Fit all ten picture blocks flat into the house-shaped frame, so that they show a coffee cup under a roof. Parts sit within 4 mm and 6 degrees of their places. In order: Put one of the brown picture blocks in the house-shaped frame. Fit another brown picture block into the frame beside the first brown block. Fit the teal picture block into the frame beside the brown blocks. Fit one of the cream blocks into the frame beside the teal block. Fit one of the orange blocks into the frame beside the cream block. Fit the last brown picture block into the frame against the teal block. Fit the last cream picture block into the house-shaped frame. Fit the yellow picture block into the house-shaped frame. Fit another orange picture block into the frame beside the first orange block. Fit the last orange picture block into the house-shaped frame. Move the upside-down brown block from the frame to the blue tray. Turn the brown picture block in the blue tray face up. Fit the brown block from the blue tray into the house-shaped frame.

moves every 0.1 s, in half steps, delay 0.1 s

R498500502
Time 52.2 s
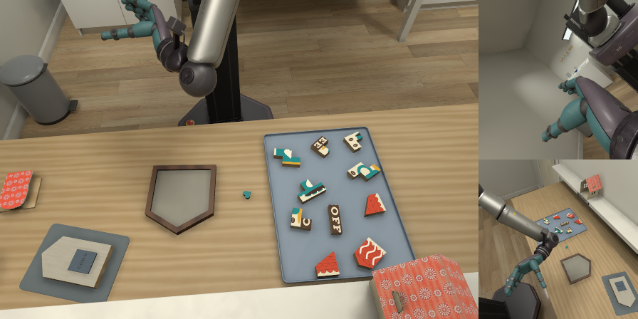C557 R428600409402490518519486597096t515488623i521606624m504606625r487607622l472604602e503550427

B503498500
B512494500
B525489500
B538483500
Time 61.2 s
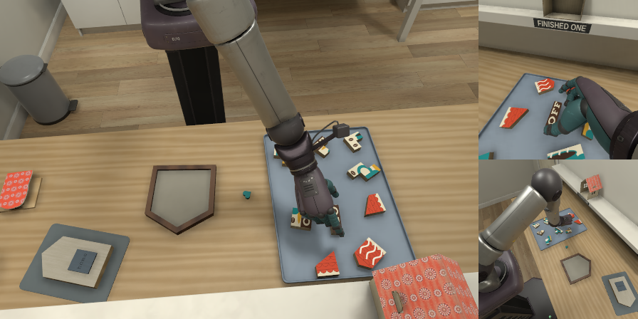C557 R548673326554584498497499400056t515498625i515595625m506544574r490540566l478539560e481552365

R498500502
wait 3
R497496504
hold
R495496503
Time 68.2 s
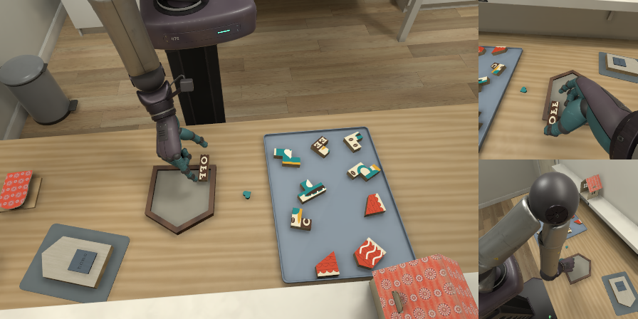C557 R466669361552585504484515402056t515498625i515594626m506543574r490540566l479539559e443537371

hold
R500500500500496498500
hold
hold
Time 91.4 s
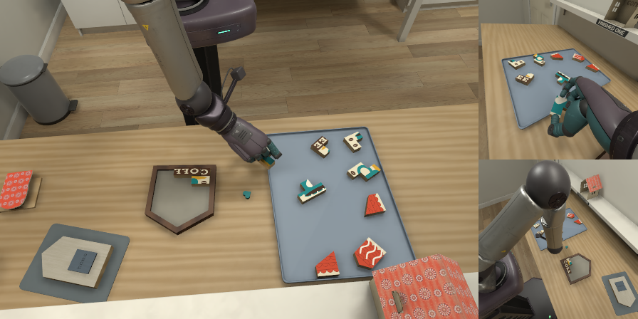C557 R507668369533590529567500425026t517519607i516575608m506544564r490541557l478541552e456537370

R420496472500612502500r500502499e530508493
R420498472499612504500
R422500473499610504500
R424500473500610502500
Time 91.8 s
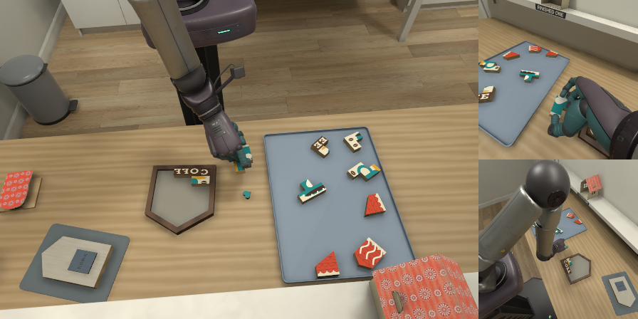C557 R495667364543590507514501401027t517519607i516575608m506545563r490543556l478542551e458537370

R426500474498610502500
R428502474498612502500
R430502474498612502500
R432504473498612500500
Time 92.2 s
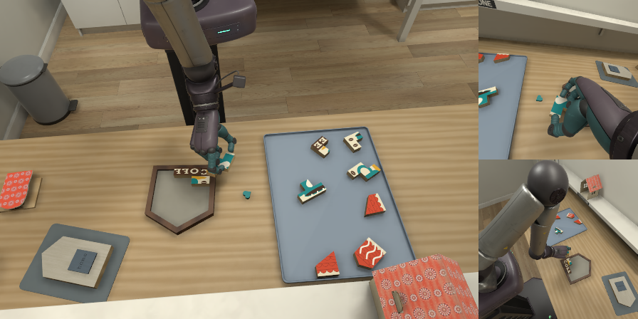C557 R484668358539591482458500409027t517519607i516575608m506545563r490543556l478542551e463539368

R434504473498612500500
R436508471498612500500
R438512472500610500500
R437520470500600500500
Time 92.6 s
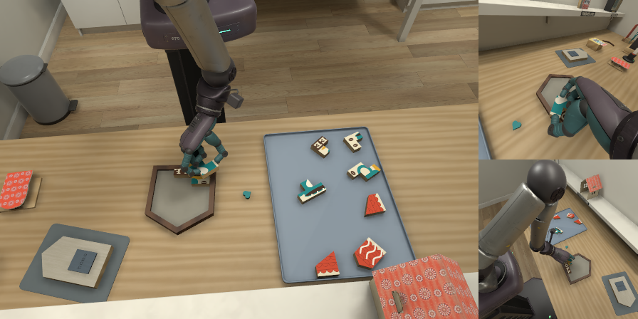C557 R472668353522591463414499448027t517519607i516575608m506545563r490543556l478542551e466540368

R437530468500586500500
R450540476500560500500
R467542483498536500500
R483532493
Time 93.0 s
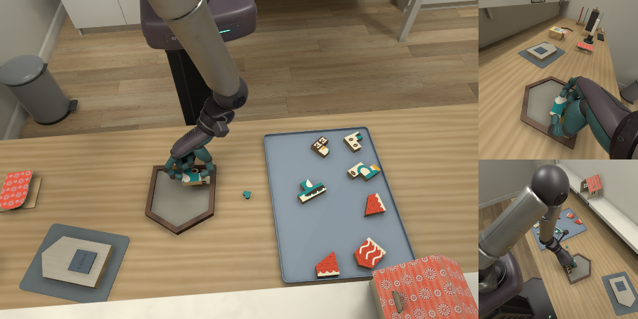C557 R462673348502591458400499494027t517519607i516575608m506545563r490543556l478542551e465544366

hold
R498508502500502500500
hold
hold
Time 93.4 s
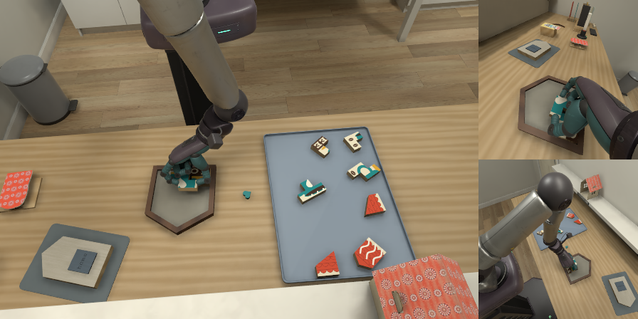C557 R460677347499590457400499501027t517519607i516575608m506545563r490543556l478542551e465548364

hold
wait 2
R498498500e492502498
R500500498500498500500
R500502498500496500500
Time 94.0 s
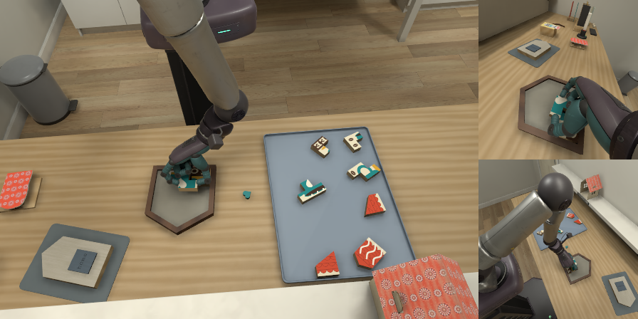C557 R460677347499590457400499501027t517519607i516575608m506545563r490543556l478542551e465548364

R500504498
R498506500
R498508502t499507498
R500510502
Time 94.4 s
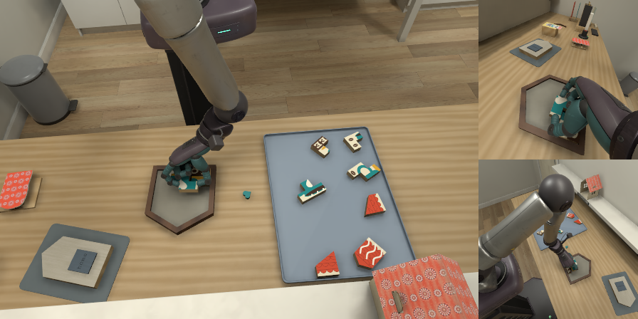C557 R460678347499590457400499499027t517519607i516575608m506545563r490543556l478542551e464549363

R501510504
R503512507
R501512506
R501514504
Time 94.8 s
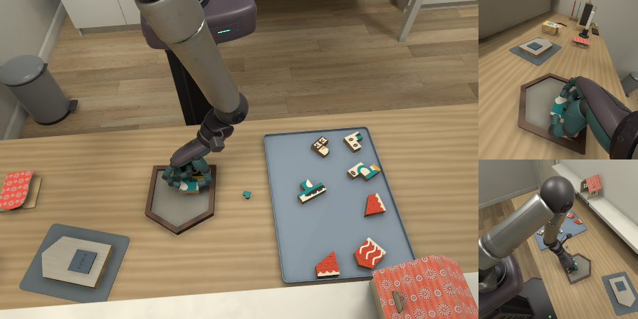C557 R460679347500590457400499499027t516519607i516575608m506545563r490543556l478542551e464550363

R501514504
R501512504
hold
hold
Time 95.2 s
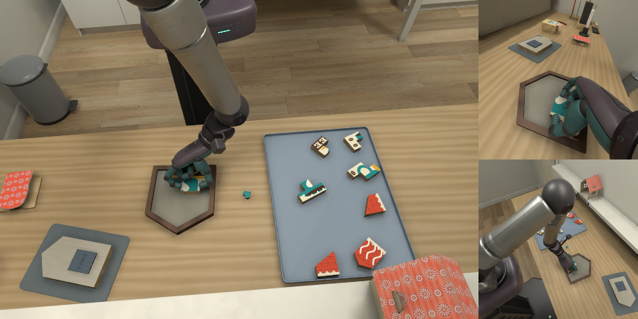C557 R461682348500590457400499499027t516519607i516575608m506545563r490543556l478542551e465553362

hold
hold
Rt500504499i501496499
R498498500t501500500i500499500
R498496500t499498501i500502500
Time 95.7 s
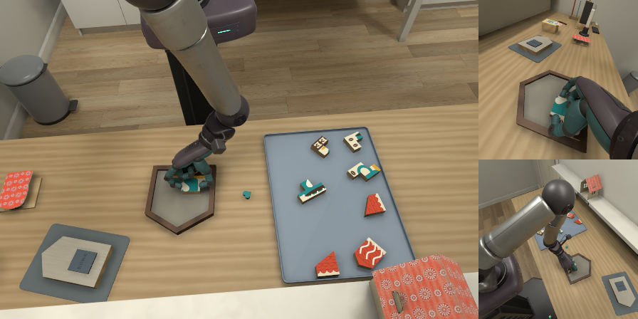C557 R461682348500590457400499499027t516519607i516575608m506545563r490543556l478542551e465553362

R498492502t499496501i499504500
R502472502t499497501i499504501m500500501r500499501l500500501
R509452506500496500500t500498500m500499505r500497503
R534436515498480500500m500498507r500497504l501498505
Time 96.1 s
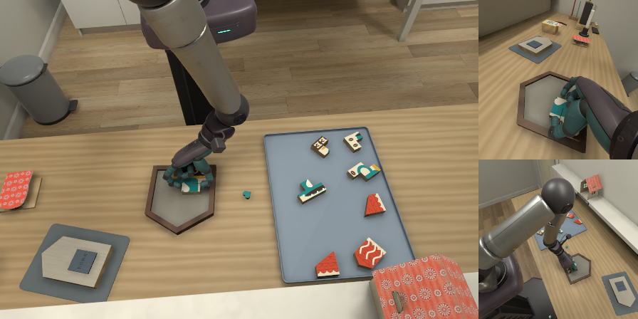C557 R461680347500590457400499499032t515515608i516579609m506545563r490542557l478542552e465552362

R560432526496458499500m500499507r500499506l500499503
R583444534488432498500i500500499m500500506r500500504l501498504
R592460538483412495500m500501504r500499503l501498503e548486515
R596478541480400490500r500500502l501499503e540514502
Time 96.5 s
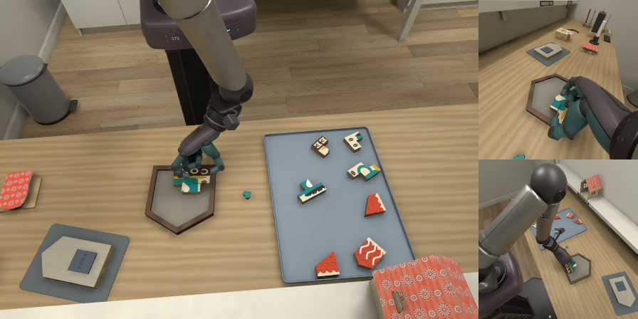C557 R470670351510589456403499477032t515515608i516579608m506543572r490540563l479539556e469543366

R596486539478394486500m500500501r500500502
R598492539481392482500m500500501
R600496540485390481500r500500502l500500501
R603498538491388484500
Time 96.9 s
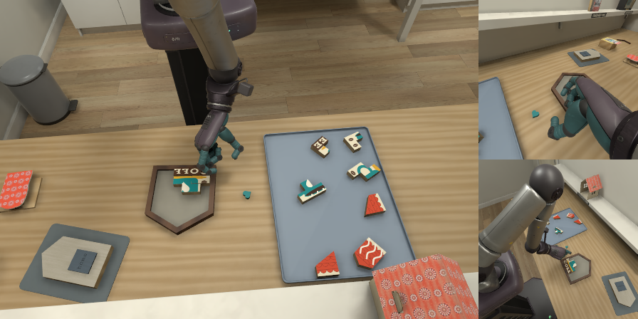C557 R486668356539583460430499429032t515515608i516579608m506544574r490540565l479539559e474546366

R603500538496386489500
R603498534497386493500
R604498532499386496500
R604498530500386498500e507468518
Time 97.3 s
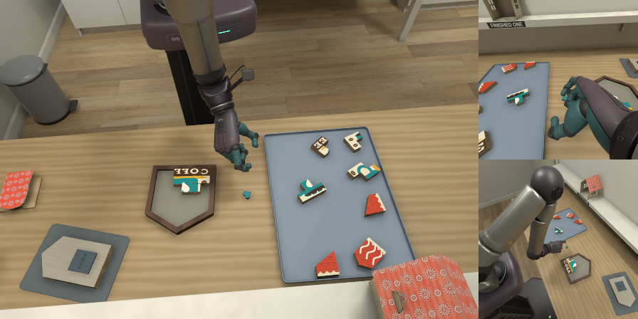C557 R504668362560579489481500402032t515515608i516579608m506544574r490540566l479539559e475548366

R606500531500384500500e511468518
R606498531500384500500e515472519
R606500531498384502500
R607500529497386504500
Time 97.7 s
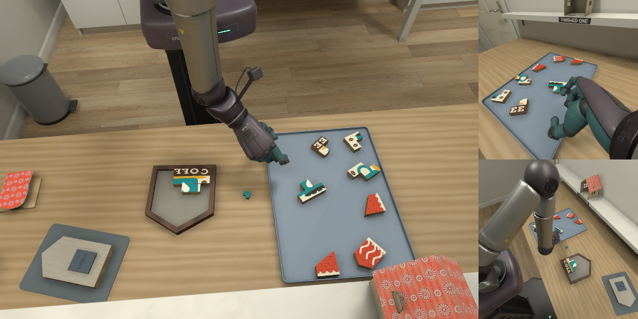C557 R521668369557578526541500409032t515515608i516579608m506544574r490540566l479539559e477543368

R609500527495386505500
R611498527488388508500e575502525
R610498529480390510500
R609498535469392512500
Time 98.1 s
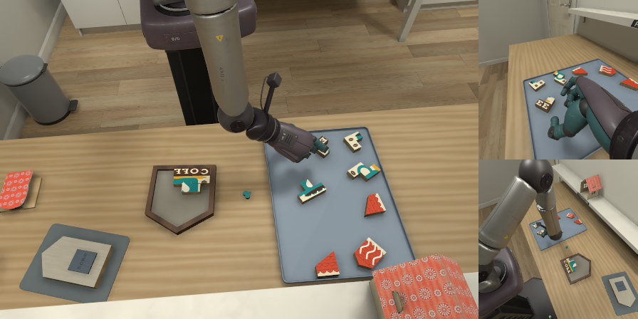C557 R537668375532580551585500448032t515515608i516579608m506544574r490540566l479539559e483542371

R607500539459394511500
R606502543452396505500
R605506545451400499500
R607516545456408494500
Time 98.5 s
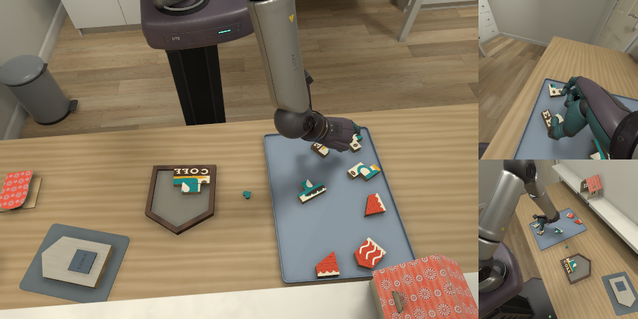C557 R553668380500591542600499502032t515515608i516579608m506544574r490540566l479539559e500542380

R605528545467422492500
R585542537479444494500
R558550525489468496500
R528540514
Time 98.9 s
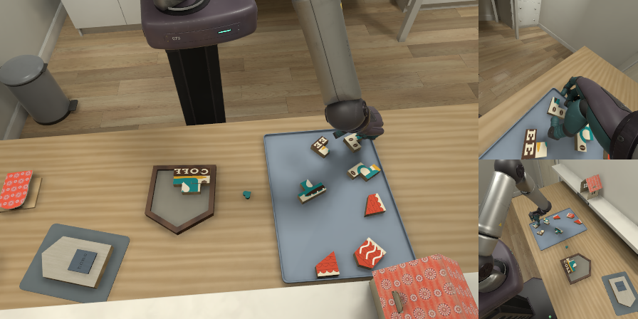C557 R568673385489597523591500541032t515515608i516579608m506544574r490540566l479539559e515547388

R511524506
hold
hold
hold
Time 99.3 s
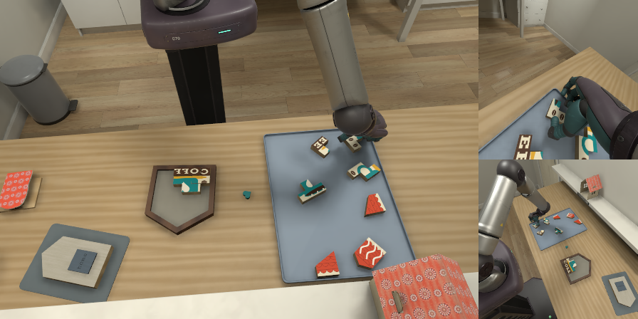C557 R570678386489597522590500544032t515515608i516579608m506544574r490540566l479539559e518552389

hold
R500514502
R500530502500498500500
R500536502
R498532502
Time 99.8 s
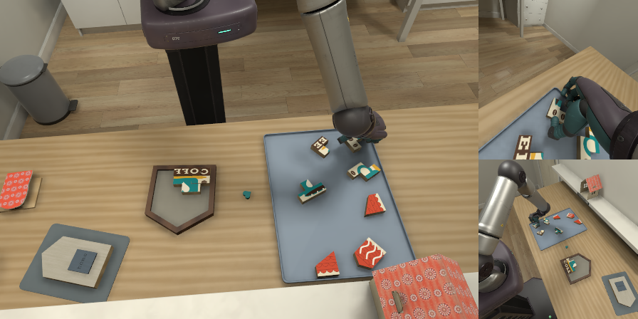C557 R570680386489597522590500545032t515515608i516579608m506544574r490540566l479539559e519554388

R498520502
hold
hold
hold
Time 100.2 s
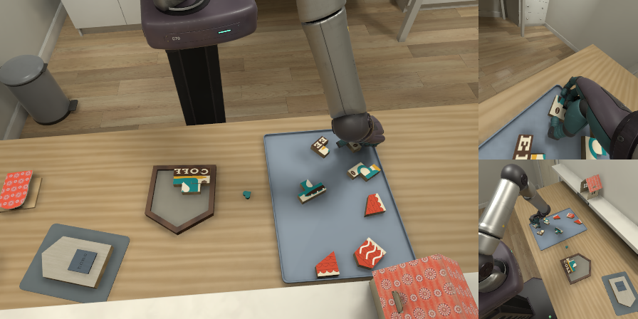C557 R570684386489597522589500545032t515515608i516579608m506544574r490540566l479539559e520557387

hold
R498498502498500500500t501505499i501494500
hold
Rt501504499
Rt500500499i500499499
Rt500502499i500496498m500500499r500500499l500501499
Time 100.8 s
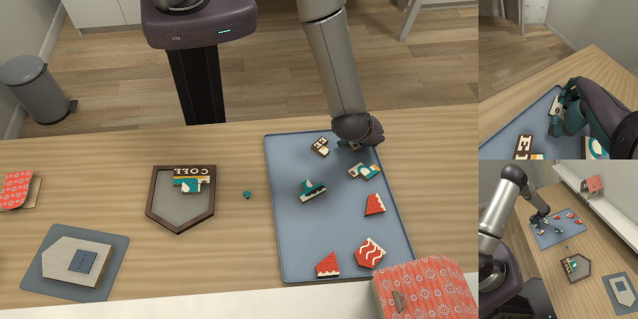C557 R570684386489597521589500545027t516518607i516575608m506544574r490540566l479539559e520557388

R498494502t500503499m500500497r500500497l500501498
R498472502t500505499i501495499l501500497e490480500
R492448498500504500500t500506499i501494499m500500497r500500497l501500497e483458505
R472428488502516500500i501493498m500500497r500500497
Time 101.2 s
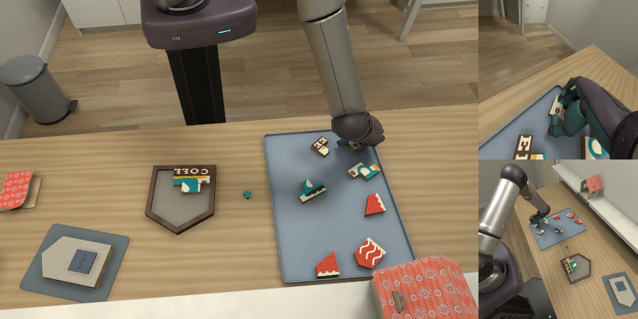C557 R570683386489597521589500545026t516518607i516575608m506544572r490540564l479539557e519557388

R445420477502534500500t500507498i501492497m500500497r500500497l500500498
R419432466502562498500i501491497m500500497r500500497l500500498
R404448461500584498500
R398468460500594500500m500500497r500501497l500501498
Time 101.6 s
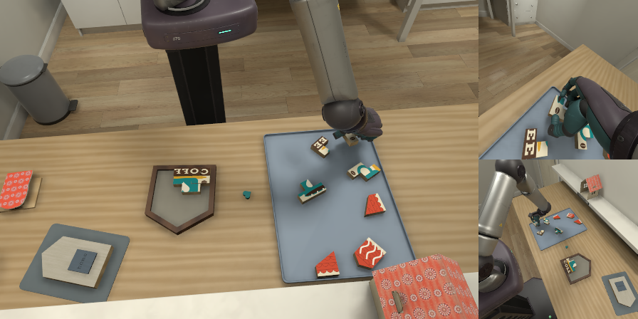C557 R565672384493597523595500532026t516518607i516575608m506544568r490540560l479539554e512545387

R401480463502596500500e386450458
R404488467502592502500m500500497l500501498e401464465
R408494470502590502500m500501498r500501499
R410496471502588502500
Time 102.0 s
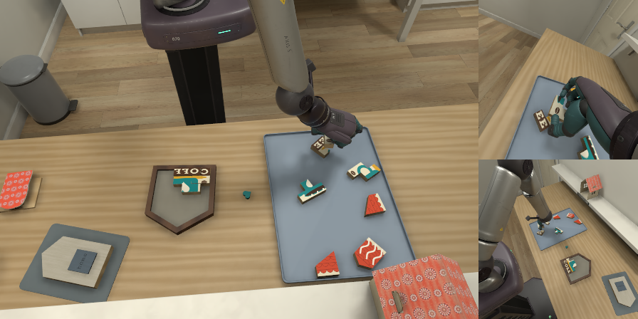C557 R551668377506597524598499482026t516518607i516575608m506544565r490541558l479540552e495536381

R406500468502594500500
R400498460500604500500m500500499r499501499l500501499
R392500457500612500500
R389498454498614502500
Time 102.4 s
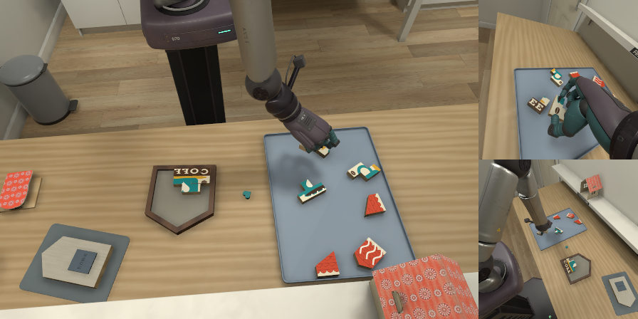C557 R538668373516596521579500438027t516518607i516575608m506545563r490541557l478541551e494532383

R389498454498616502500e552498538
R390498457498616502500e552502538
R392498457498616500500e548504536
R392498459498616500500e544504535
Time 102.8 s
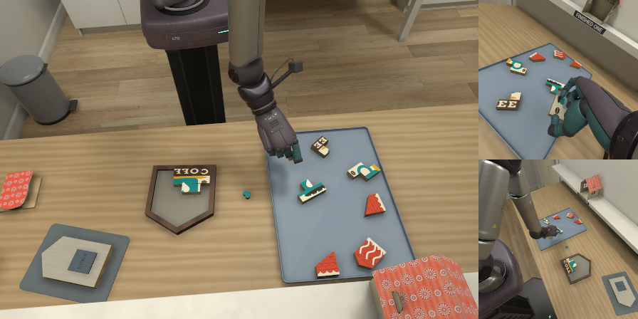C557 R522668366524597508530500405027t516518607i516575608m506545563r490542556l478542551e500531389

R394498459498616500500e542504535
R396498460498616500500e544506537
R398500460498616498500e545508539
R400500460498616498500e548512538
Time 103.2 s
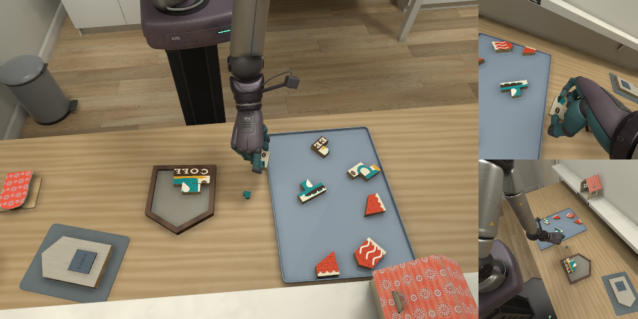C557 R505668359524597492470500405027t516518607i516575608m506545563r490542556l478542551e506531393

R402500461498612498500e538514526
R408500460498610498500e504512491
R408506458498608498500e470512456
R404512457498610498500
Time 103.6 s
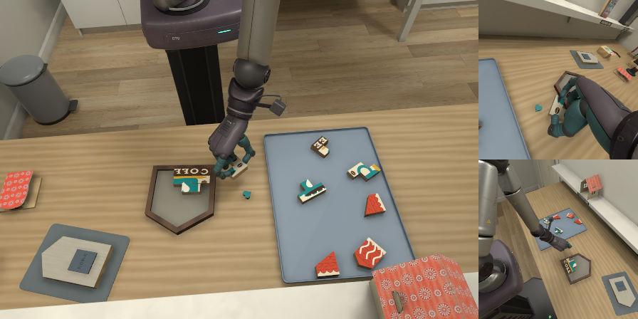C557 R489668352516597479421499438027t516518607i516575608m506545563r490542556l478542551e511533397

R400522458500598498500
R402532461502582498500
R420540470502554500500
R447546480500532500500
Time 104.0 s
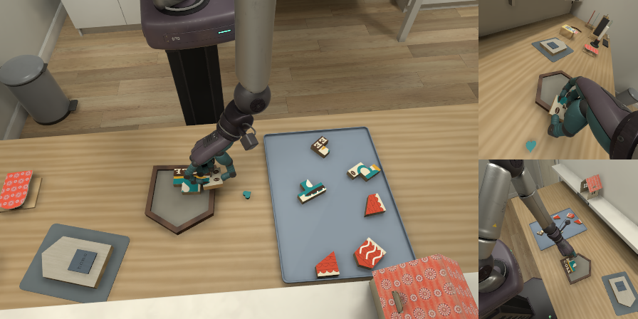C557 R474670345504596473401500486027t516518607i516575608m506545563r490542556l478542551e502536385

R471538490500514500500
R486524497
hold
R496504501
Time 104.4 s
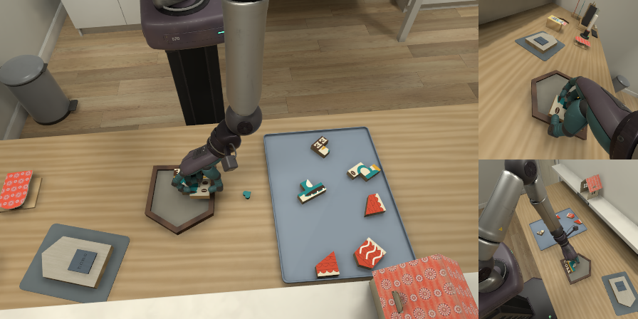C557 R467676342500596473400500500027t516518607i516575608m506545563r490542556l478542551e499542379

hold
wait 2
R498500500
R498504500
R498506500500498500500
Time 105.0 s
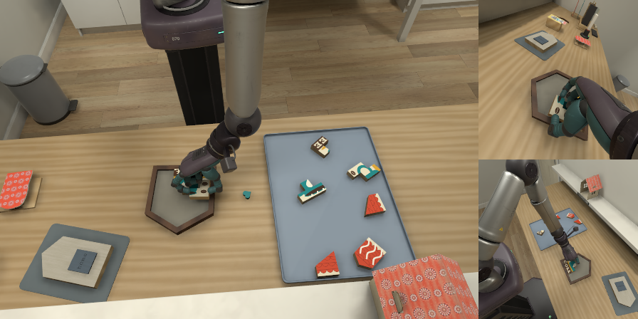C557 R467677342500596473400500500027t516518607i516575608m506545563r490542556l478542551e499543378

R498510500
R495510503
R493510507
R490508508
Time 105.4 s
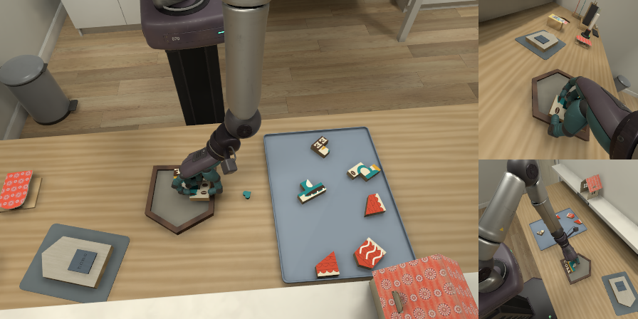C557 R467678342500596473400500499027t516518607i516575608m506545563r490542556l478542551e499544378

R490508508
R493510507
R497514504
R500514502t499507498r500501499
